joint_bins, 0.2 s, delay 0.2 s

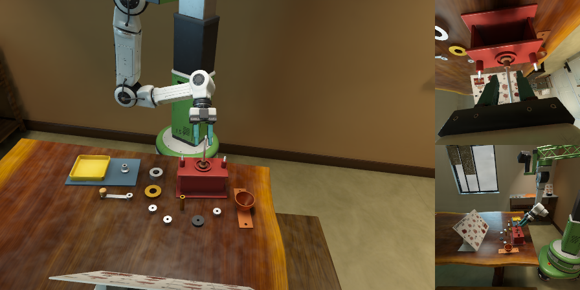R joints -122 -12 12 122 -40 -94 64, 413 369 179, 55 44 -71, -62 78 0, 38. Torso joints 545. Base. Camera 1128 752 800, -72 -33 -61, -49 87 11

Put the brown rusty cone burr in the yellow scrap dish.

133 130 133 115 132 143 128 104 128 128 128 128
